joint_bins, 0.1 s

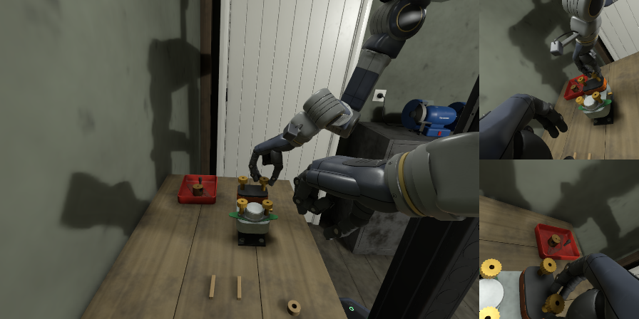R joints 0 17 -53 91 -24 -100 84, 426 -43 136, 0 0 -100, 80 -60 0, 26, tips 14 27 125, 24 68 125, 6 67 126, -10 42 56, -22 41 51. L joints 86 18 -58 101 71 -97 -70, 396 245 227, 15 -27 -95, -47 82 -31, 32, tips 15 -23 124, 24 -70 126, 7 -70 125, -10 -40 66, -21 -39 60. Torso joints 785. Base. Camera 534 518 430, -6 -92 -39, -100 4 6

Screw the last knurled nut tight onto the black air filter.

128 128 128 128 128 128 128 76 128 128 128 128 128 128 128 128 128 128 128 130 127 128 130 128 128 128 128 128 128 128 85 128 128 128 128 128 128 128 128 128 128 128 128 128 128 128 128 128 128 128
